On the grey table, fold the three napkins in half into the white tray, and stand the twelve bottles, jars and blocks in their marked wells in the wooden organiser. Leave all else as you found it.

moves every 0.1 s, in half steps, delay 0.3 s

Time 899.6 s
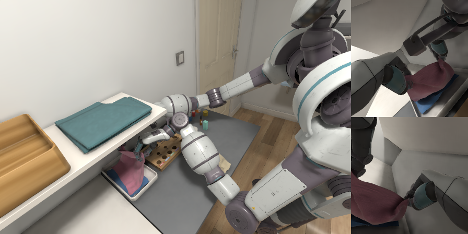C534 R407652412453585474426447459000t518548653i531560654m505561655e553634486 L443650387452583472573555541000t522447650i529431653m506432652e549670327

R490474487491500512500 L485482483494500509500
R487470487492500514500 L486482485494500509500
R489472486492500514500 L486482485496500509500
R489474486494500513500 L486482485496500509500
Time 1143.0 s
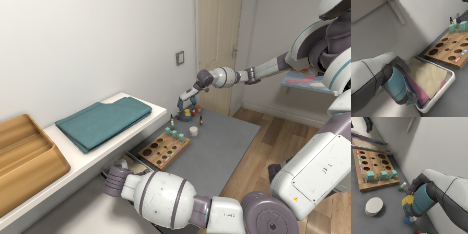C534 R502656490495600500400495501029t522532653i530580654m506583655e628629545 L425668370490598518550520416074t521490653i530395655m505395654e547624302

R431500446498502501500e428506453
R431500446t500512498i500494499e431504449
R432502448e434504447
R434502447501502502500e434502447
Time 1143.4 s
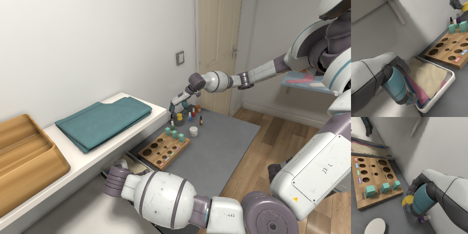C534 R487655479495600500400495501029t522531653i530579654m505582654e612631535 L425668370490598518550520416074t521490653i530395655m505395654e547624302

R436504446t500512497i499493498
R436504446
R435506441
R437516440
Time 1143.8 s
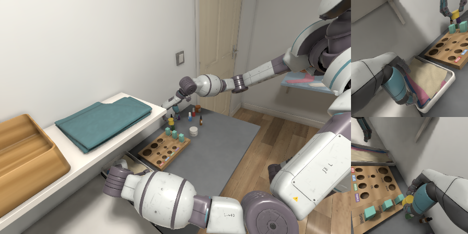C534 R473656467496600500400496502029t522532653i530579655m505582654e598632524 L425668370490598518550520416074t521490653i530395655m505395654e547624302

R445526445
R453538454
R469554470
R485562483e501514478
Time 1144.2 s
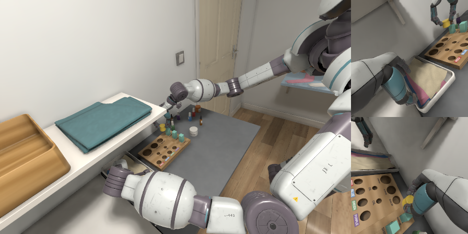C534 R460659455496600500400496502029t521532653i529579655m505582654e587631511 L425668370490598518550520416074t521490653i530395655m505395654e547624302

R495556496e509514492
R499540498
R503524501t500510498i500495499m501496499
R502508499t500508499i500496499
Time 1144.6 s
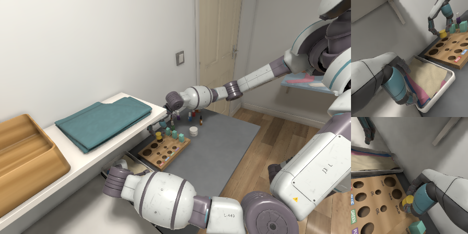C534 R456670450495600500400495502029t521532653i529579655m505582654e585634505 L425668370490598518550520416074t521490653i530395655m505395654e547623302

hold
R500500500
Rt500509498
R502500503
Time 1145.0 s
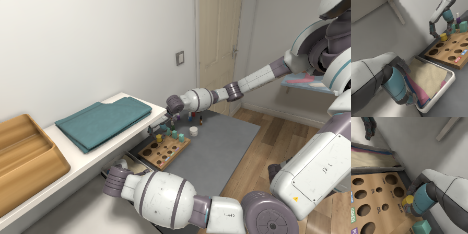C534 R456674450495600500400495502029t521531654i530579655m506582654e586635504 L425668370490598518550520416074t521490653i530395655m505395654e547624302

R504502502
hold
hold
hold
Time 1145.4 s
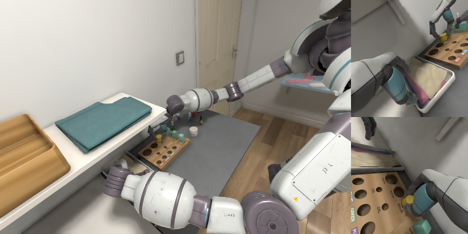C534 R456674451495600500400495502029t521531653i530579655m506582654e586635505 L425668370490598518550520416074t521490653i530395655m505395654e547624303

hold
R501500502
R501502502
hold
R502504499
R502506499
R500508500
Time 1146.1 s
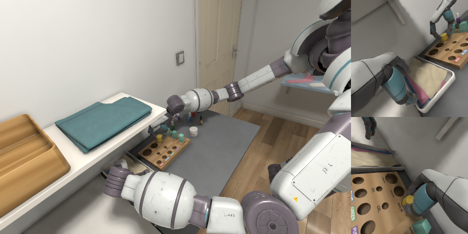C534 R456674451495600500400495502029t521531653i530579655m506582654e586635505 L425668370490598518550520416074t521490653i530395655m505395654e547624302

R500510500
R500512500
R500512500
R500510500
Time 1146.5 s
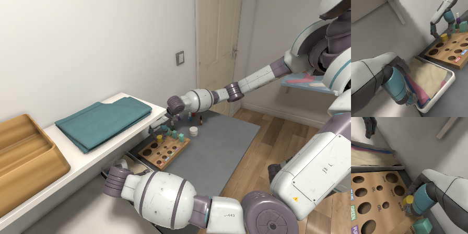C534 R456675451495600500400495502029t521531653i530579655m506582654e587636505 L425668370490598518550520416074t521490653i530395655m505395654e547624302

R500510500
R500508500
R500504500
hold
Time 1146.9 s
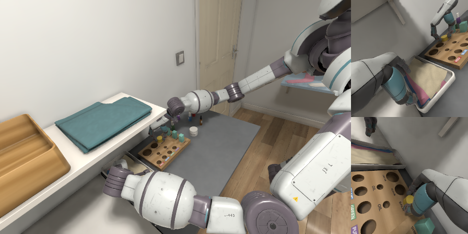C534 R456678451495600500400495502029t521531653i530579655m506582654e587637504 L425668370490598518550520416074t521490653i530395655m505395654e547624302

hold
Rt501504499i500498499m500498499
Rt500499500i500499500m500499500
Ri500501500m500501500
hold
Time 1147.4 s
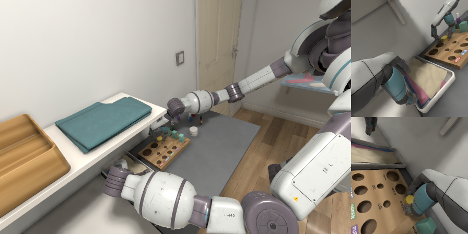C534 R456678451495600500400495502029t521531653i530580655m506583654e587637504 L425668370490598518550520416074t521490653i530395655m505395654e547624302

Rt500499500i500501500m500501500
Ri500501500m500501500
Rt500494500i500506500m500505500
Rt500491500i500511500m500509500
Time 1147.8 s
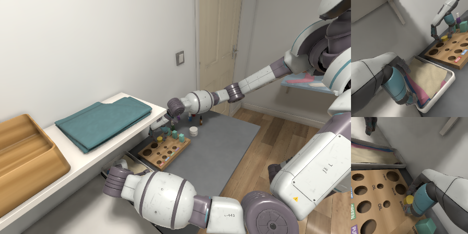C534 R456678451495600500400495502032t521530653i530581655m506584655e587637504 L425668370490598518550520416074t521490653i530395655m505395654e547624302

Rt500490500m500507500
Rt500492500
hold
hold
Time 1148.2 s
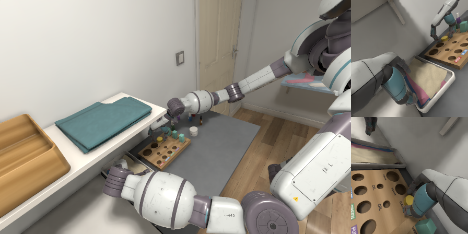C534 R456678451495600500400495502048t521523653i530591655m506592655e587637504 L425668370490598518550520416074t521490653i530395655m505395654e547624302

Rt500499500
Rt501500500
Rt501501500
Rt501502500
hold
R500488500t500503500
R500468500t500503500
R503446505t500501500
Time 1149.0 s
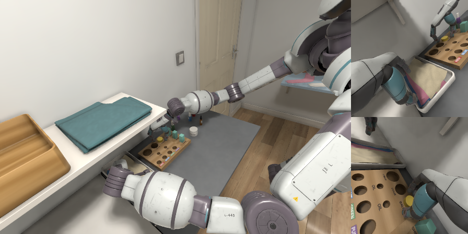C534 R456678451495600500400495502052t522520653i530592655m506593655e587637504 L425668370490598518550520416074t521490653i530395655m505395654e547624302

R510432513500502500500t500502500e496478524
R523434530500504500500t500501500i500501500m500501500e507482538
R540450550500506500500e527490551
R554474565499506498500i500501500
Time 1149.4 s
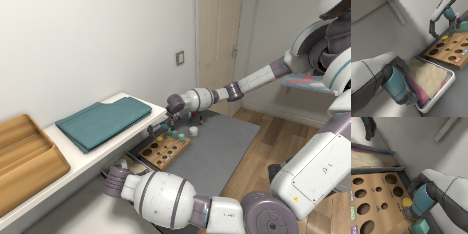C534 R458669452495600500400495503050t522522653i530592655m506593655e586634507 L425668370490598518550520416074t521490653i530395655m505395654e547624302

R557480573500506500500
R559486576502504499500t500499500i500501500m500501500
R563492579501504497500
R564494580499504498500i500501500
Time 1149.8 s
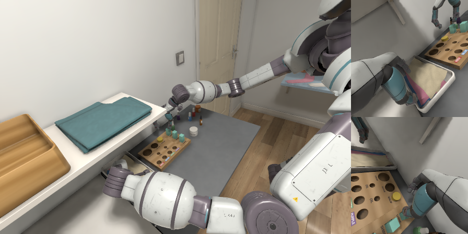C534 R467661464494600500400494507050t522523653i530593655m506593655e595633518 L425667370490598518550520416074t521490653i530395655m505395654e547624302

R566496584499506498500e573490565
R566496584499506498500t500499500i500501500m500501500
R566496584499506498500
R567500581t500498500i500501500m500501500
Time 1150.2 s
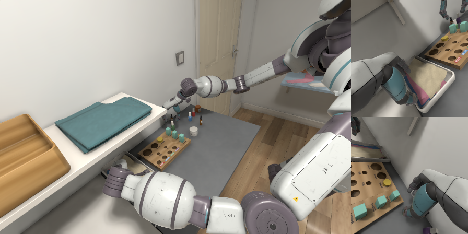C534 R481659481494600501401494511052t522522653i530594655m506594655e609633532 L425668370490598518550520416074t521490653i530395655m505395654e547624302

R564500580502506499500
R563502579502506499500i500501500m500501500
R564502578499506498500e578470550
R566504579499506498500t500499500i500502500m500501500e580466549
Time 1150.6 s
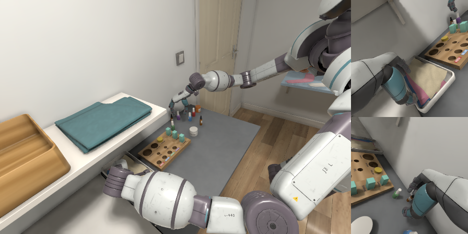C534 R495659499494600501401494514054t522521653i530595655m506595655e626630543 L425668370490598518550520416074t521490653i530395655m505395654e547624303

R564506580499508498500i500501500e581464544
R564508578500506500500t500498500i500501500m500501500e581464539
R563508579500506500500i500501500e580458538
R563512576499506498500m500502500
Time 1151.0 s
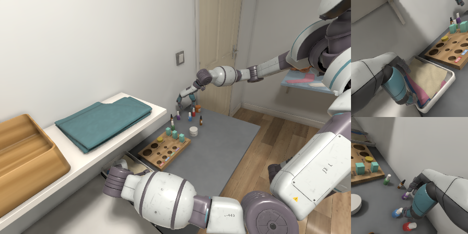C534 R509659515495600501402495519056t522520653i530597655m506596655e643624553 L425668370490598518550520416074t521490653i530395655m505395654e547624303

R562512577500506500500
R556522571500504500500
R548536559499504498500
R532542541
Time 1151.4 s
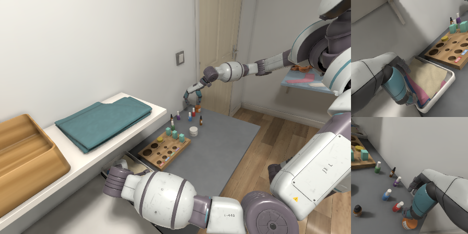C534 R522661532494600501403494523059t521518653i530597655m506598655e660614561 L425667370490598518550521416074t521490653i530395655m505395654e547624302

R514544519
R502534503
hold
R500504500
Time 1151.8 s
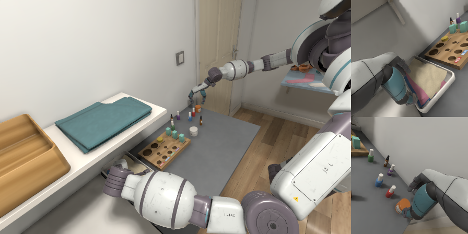C534 R529669541495600501403495525059t521518653i530597655m506598655e669610563 L425668370490598518550520416074t521490653i530395655m505395654e547624302

hold
hold
R500504500
R499510498m500499500
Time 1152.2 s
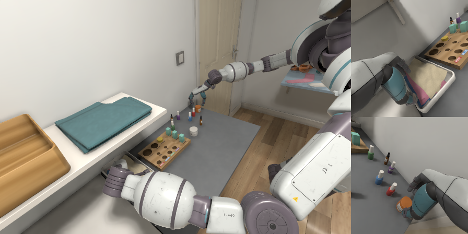C534 R529671541495600501403495525059t521518653i530597655m506598655e669611562 L425668370490598518550520416074t521490653i530395655m505395654e547624302

R501516497
R501520497t500501500
R501522497
R500522496
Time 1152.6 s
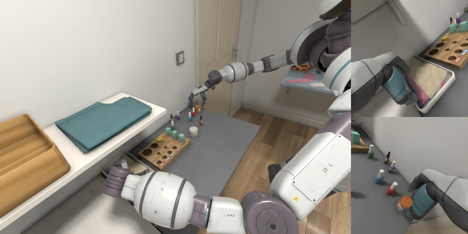C534 R529673541495600501403495525059t521518653i530597655m506598655e669612562 L425668370490598518550520416074t521490653i530395655m505395654e547624302

R500516496
R501510497
hold
hold
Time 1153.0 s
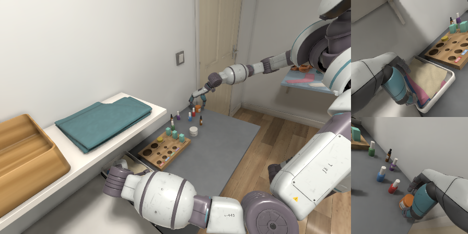C534 R529678540495600501403495525058t522519653i530597655m506598655e669614561 L425668370490598518550520416074t521490653i530395655m505395654e547624302

hold
Rt500503500i500496500m500496500
Rt500505500i500495500m500494500
Ri500494500m500494500
Rt500504500i500494500m500494500
Rt500504500i500494500m500494500
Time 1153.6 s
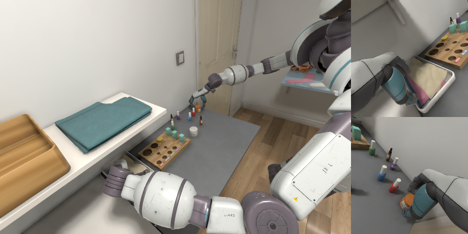C534 R529678540495600501403495525054t522520653i530595655m506595655e669615561 L425668370490598518550520416074t521490653i530395655m505395654e547624302

Rt500504500i500494500m500494500
Rt500504500i500494500m500498500
Rt499499500i500494500
Rt500501499i500498499m500498499
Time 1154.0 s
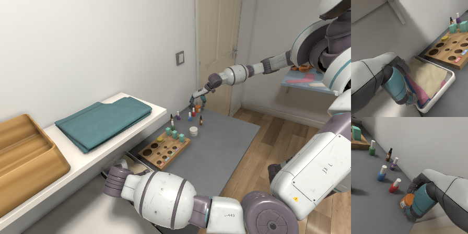C534 R529678540495600501403495525042t522525653i530588655m506588655e669615561 L425668370490598518550520416074t521490653i530395655m505395654e547624302

Rt500507499i500496499m500496499
Rt501513498i500495499m500495499
Ri500495499
Ri500493498
